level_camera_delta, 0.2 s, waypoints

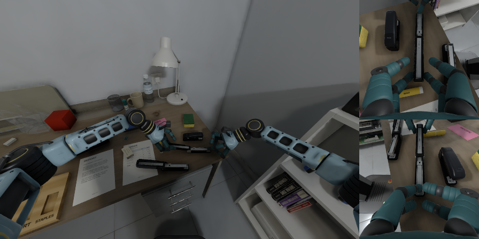R 151 513 356, -79 62 -1, -2 0 100, 0, tips 2 -1 132, 19 13 105, -19 13 106, -19 -12 106. L -42 484 356, 59 81 1, 1 0 -100, 36, tips 19 26 131, 19 -26 131, -19 -18 133, -19 17 133. Base. Head 0 42. Camera 543, 0 67 74, 100 0 0

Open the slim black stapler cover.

R500500500500500500500t499499501i500500500m500500500r500500500 L500500500500500500504t500502500i500498500m500497500r500503500 B500500500 E505500
